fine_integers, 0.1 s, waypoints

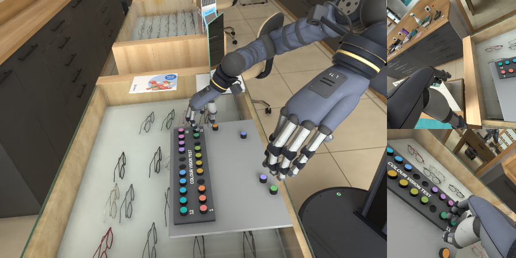R 547 -340 857, 2 -1 -100, 95 -32 2, 28, tips 15 25 125, 24 68 125, 6 68 125, -9 41 64, -22 40 58. L 601 112 1115, 0 0 -100, -100 0 0, 96, tips 15 12 123, 21 -106 124, 4 -106 125, -13 -107 122, -28 -104 102. Base. Camera 886 356 1435, -32 -73 -61, -88 46 -9
54704,-34004,85710,25372,18260,163,2763,1471,2528,12495,2399,6777,12539,592,6804,12490,-949,4074,6447,-2187,3994,5794,60094,11246,111525,22211,-22188,-19,9600,1509,1199,12309,2107,-10566,12423,400,-10620,12530,-1252,-10689,12154,-2812,-10439,10221,0,0,0

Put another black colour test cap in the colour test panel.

50393,-34949,85312,25231,18506,142,2890,1490,2540,12494,2402,6844,12594,590,6815,12579,-949,3973,6582,-2089,3893,5929,60034,11223,111568,22219,-22194,-11,9600,1509,1198,12309,2107,-10566,12423,400,-10619,12530,-1252,-10689,12154,-2812,-10439,10221,-6,-1,-1
